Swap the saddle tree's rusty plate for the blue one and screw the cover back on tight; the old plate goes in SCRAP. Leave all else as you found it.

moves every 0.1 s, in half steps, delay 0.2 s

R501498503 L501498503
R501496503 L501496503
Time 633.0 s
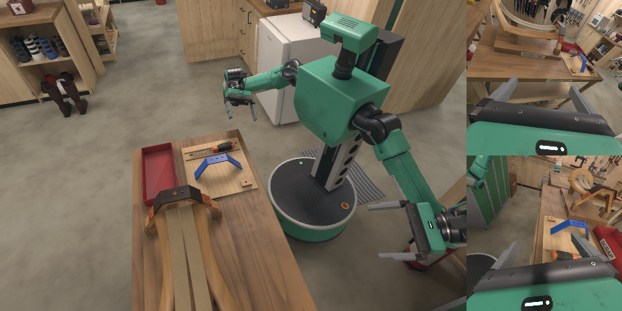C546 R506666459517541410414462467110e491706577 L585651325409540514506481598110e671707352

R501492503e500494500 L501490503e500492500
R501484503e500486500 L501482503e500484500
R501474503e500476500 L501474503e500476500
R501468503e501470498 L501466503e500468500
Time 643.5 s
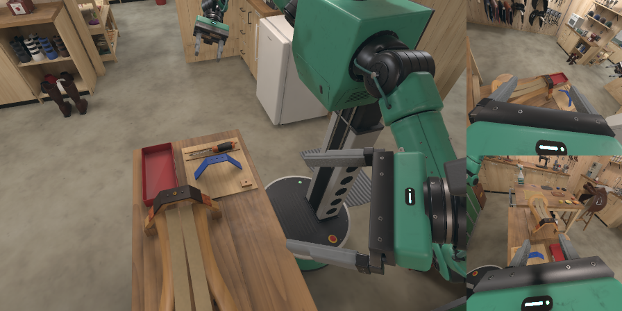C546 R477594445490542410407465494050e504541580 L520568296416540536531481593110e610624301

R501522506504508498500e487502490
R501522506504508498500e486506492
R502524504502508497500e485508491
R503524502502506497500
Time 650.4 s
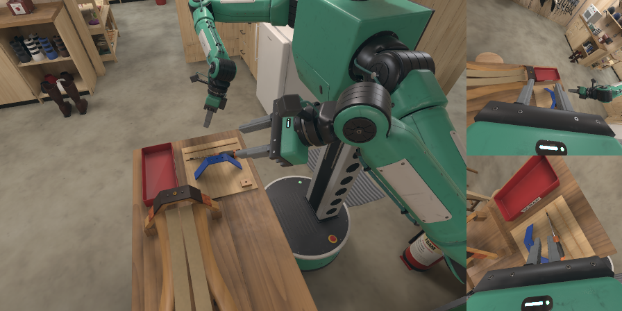C546 R470655436466591477508527596014e467584537 L501584340421553532513464592044e610616296

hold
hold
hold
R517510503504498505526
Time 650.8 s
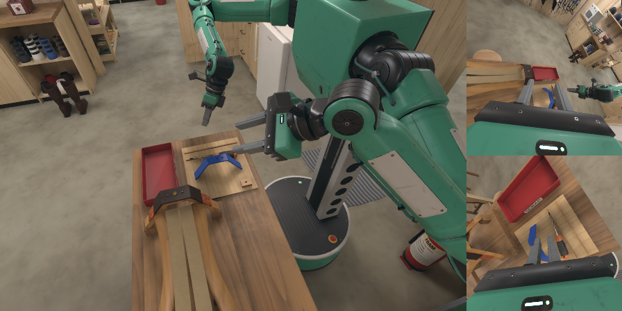C546 R469652435467591476513530594014e467583538 L499586344422554532511462592044e610612295

R536524503508494510500 L502498504
R557540502513490513500
R572552502517488518500
R577564500521486522500
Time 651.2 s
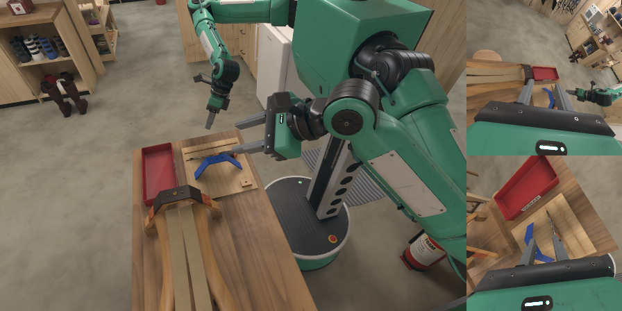C546 R473656435464591478509527596040e466585535 L499586344422554532511462592044e610612295

R570572501522486521500
R536578499517488518500
R501580498512492512500
R486564501507494507500
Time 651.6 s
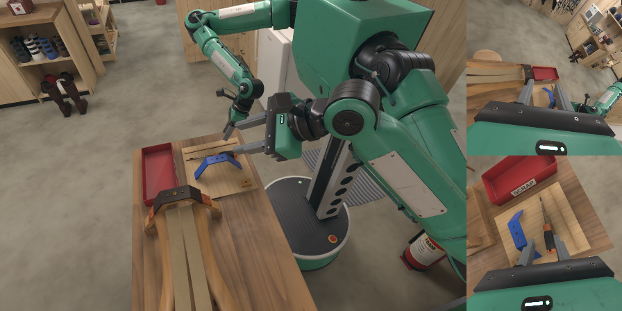C546 R488670435453587488497512599040e464594518 L499586344422554532511462592044e610612295

R485542502504496505500
R491520499
hold
hold
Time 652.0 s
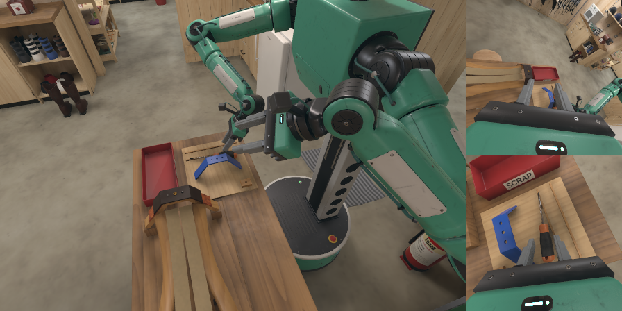C546 R485682435448585490492507599040e465601512 L499586344422554532511462592044e610612295

hold
R491514504
R480532502
R475544499e501508498
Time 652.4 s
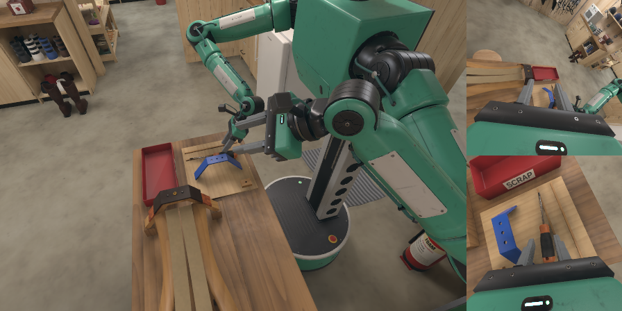C546 R485683434448585490492507599040e465601512 L499586344422553532511462592044e610612295

R474542496e503512495
R479534496
R486526501
R492512502
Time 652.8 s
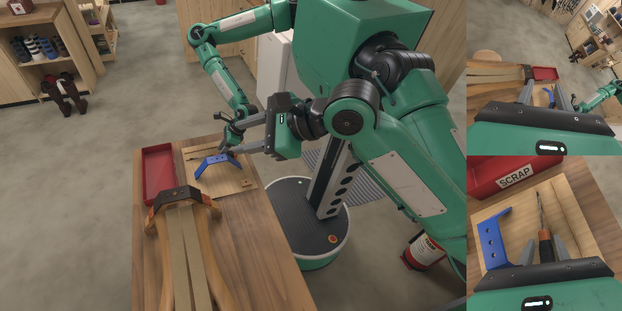C546 R480691434448585490492507599040e466604511 L499586344422554532511462592044e610612295

hold
hold
hold
R502500501500500500474
hold
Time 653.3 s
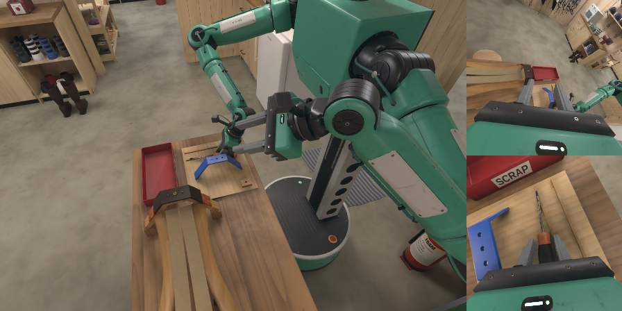C546 R478694433448585490492507599040e466605512 L499586344422554532511462592044e610612295

hold
R501498503
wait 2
R501478503 L499502513501500498500
R502456501498500499500 L493506526502498497500
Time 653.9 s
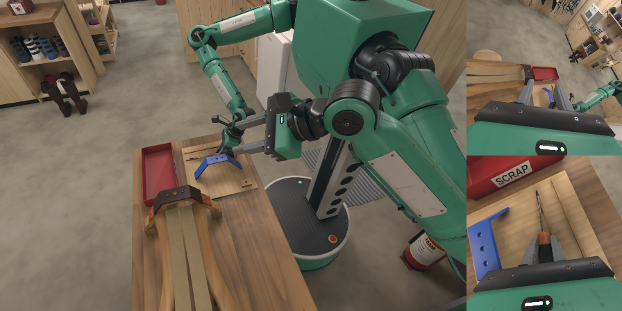C546 R478694433448585490492507599027e466605512 L499586344422554532511462592044e610612295

R498428499495504497500 L488510539502496497500
R495410497491510492500 L484514549503496495500
R486400492484516488500 L479518557504496493500
R484402488479520485500 L477520564505494491500
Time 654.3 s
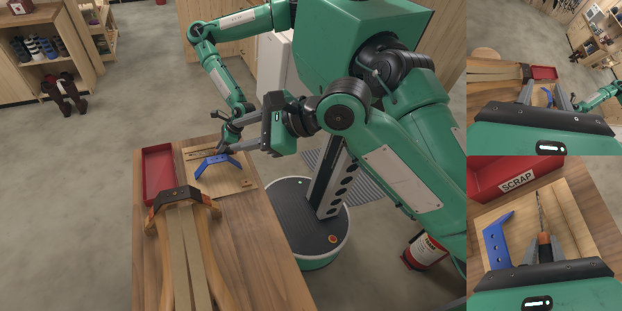C546 R477686433449586489493509599027e465601514 L498587348422555531509461592044e608608293

R481404486477522481500e498452541 L476522570505494491500
R481408486477522481500 L475522571506494490500
R479416485477522481500 L474522573506496490500
R479424485475524483500 L475522571505496491500
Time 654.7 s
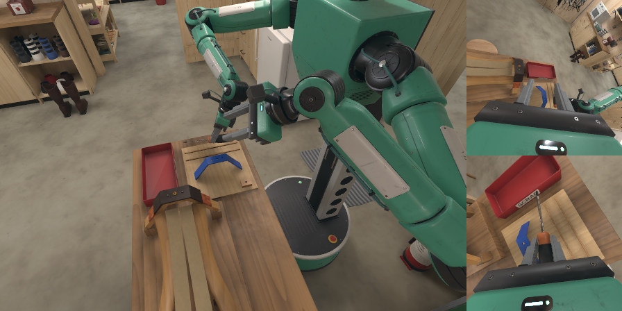C546 R474666430457589484509522597027e464591522 L492592361424558530503457590044e595608292

R479432485475524483500 L475522571505494491500
R478438482475524483500 L475522571505494491500
R475446483477524481500 L475522571505494491500
R475452483475524480500 L475522571506494490500
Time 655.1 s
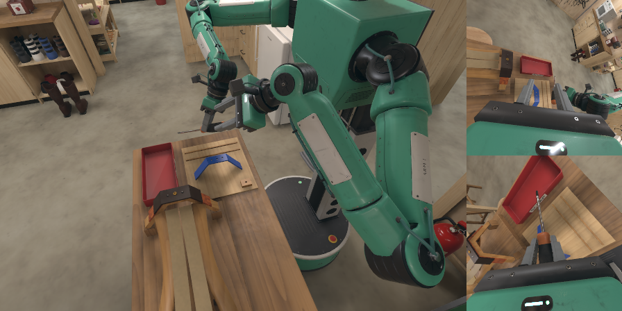C546 R469649427466591475529536589027e465585529 L486597375427562530497453588044e573616299

R475456483475522483500 L475522571506494490500
R475458483475522483500 L476522570505494491500
R475460483477524481500 L475522567505494491500
R474460482477524481500 L477520564505494491500
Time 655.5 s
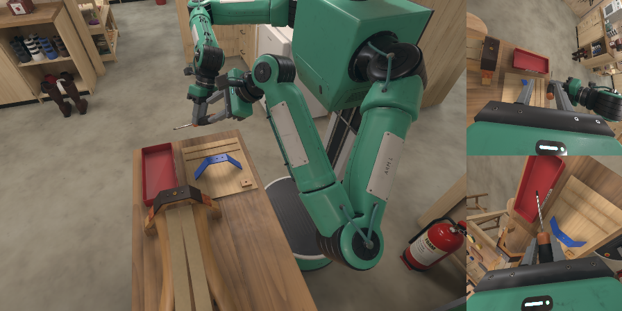C546 R464639422473589464549545575027e466585534 L480602390431566530489450586044e554622309

R477462481477520484500 L483516555504496493500
R480466483481518486500 L486512545503498495500
R487474487485514491500e501502506 L490508531502498497500
R491482492490510494500e501500503 L495506520502498497500
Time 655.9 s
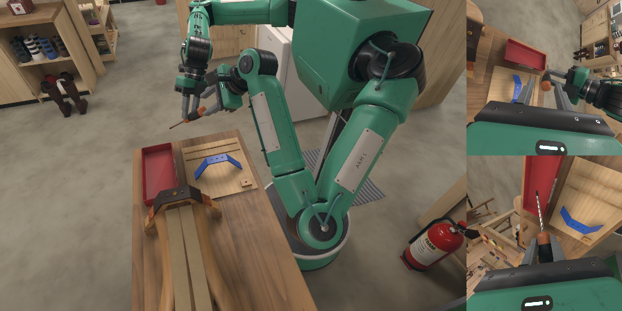C546 R458631418479586453566548558027e467587537 L475607403434569530483448583044e541626320

R498490496493506496500e501500503 L498502511
Re501502503
hold
hold
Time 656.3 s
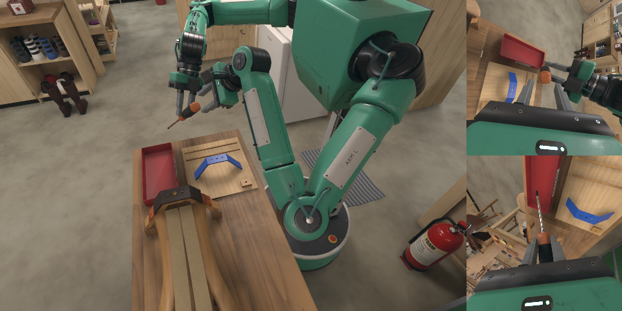C546 R455628416480583448573548548027e467587538 L473609408435570530481447582044e536627324

hold
R502498501
L504498500
hold
L504498500
hold
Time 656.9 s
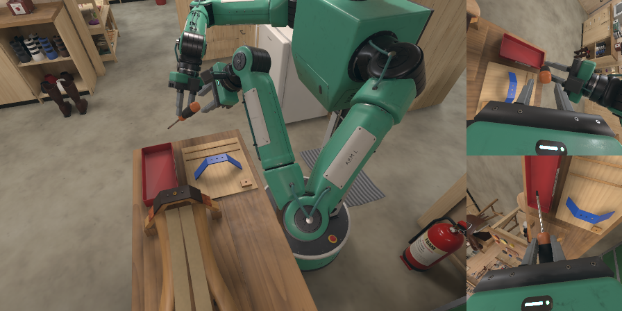C546 R455628416480583448573548548027e467587538 L473609408435570530481447582044e537627324

hold
L499500502504496498500
L494504506509490496500
L488510509515484495500
L482514510516480493500
L476520513516482493500
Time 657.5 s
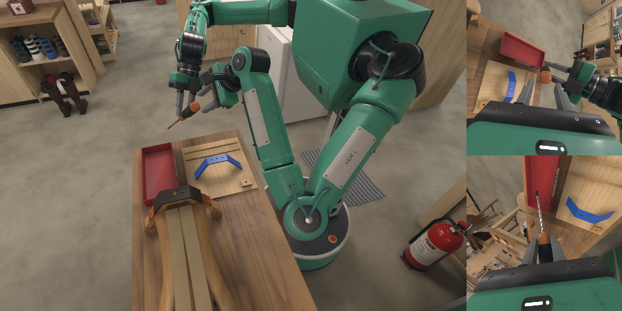C546 R455628416480583448573548548027e467587538 L472609409435570530477445580044e536628325

L471528517513486494500
L469532516507492497500
L469532516503496499500
L474528512
